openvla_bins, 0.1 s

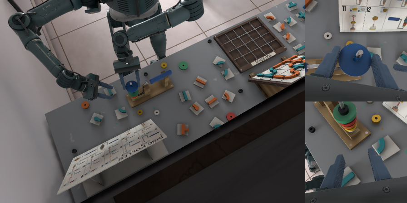R -207 -44 946, 72 24 66, -1 94 -33, 42. L -96 -73 891, 15 89 43, -98 20 -5, 56. Base. Camera 981, -2 -34 -94

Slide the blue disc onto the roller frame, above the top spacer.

128 128 128 128 128 128 98 128 131 136 128 128 128 106 128 128 128
